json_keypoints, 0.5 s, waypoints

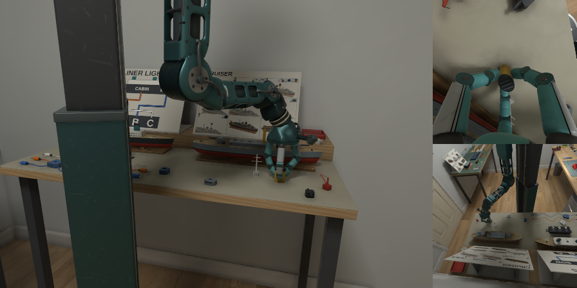R 361 95 30, 0 0 -100, -100 6 0, 21, tips 0 -18 151, 18 10 152, -15 9 152. Base. Camera -54 -598 322, 28 92 -26, 96 -29 2
{"arm": {"points": [361.3, 94.5, 150.2, 381.2, 93.5, 30.1, 340.5, 96.0, 30.3], "thumb": [0.0, -17.9, 151.3], "index": [17.6, 10.1, 151.6], "middle": [-15.5, 8.9, 151.8]}, "base": [0.0, 0.0, 0.000]}

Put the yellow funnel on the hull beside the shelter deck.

{"arm": {"points": [338.7, 96.1, 211.6, 375.5, 103.8, 96.9, 350.2, 105.3, 91.8], "thumb": [0.0, -6.8, 146.3], "index": [0.6, 0.1, 142.6], "middle": [0.7, -0.2, 142.7]}, "base": [-0.2, 0.0, 0.001]}
